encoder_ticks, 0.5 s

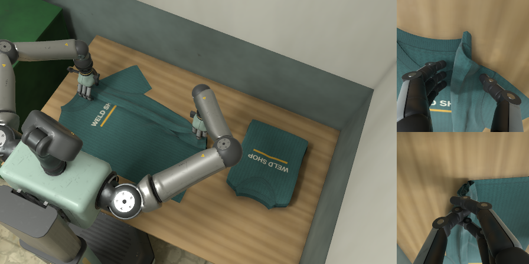R joints 113 44 -121 97 -74 13 -40, 551 -300 100, 0 -1 -100, -100 0 0, 0, tips 0 8 141, 23 -13 139, 0 20 152, -23 -12 140. L joints 102 38 -121 90 -67 10 -39, 571 267 24, 0 0 -100, 100 0 0, 64, tips 0 42 145, 23 -40 147, 0 -40 147, -23 -40 147. Torso joints 679. Base. Camera -246 -539 1671, 45 14 -88, 41 -91 6
3330,2553,669,3153,1209,2201,1595,0,0,8,141,23,-13,139,0,20,152,-23,-12,140,3211,2482,673,3069,1290,2159,1602,64,0,42,145,23,-40,147,0,-40,147,-23,-40,147,679,0,0,2048

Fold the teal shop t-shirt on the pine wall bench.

3330,2553,669,3153,1209,2201,1595,0,0,24,127,23,-13,139,0,-15,137,-23,-12,140,3210,2481,673,3067,1291,2159,1602,44,0,27,143,23,-31,146,0,-32,146,-23,-32,146,679,0,0,2048
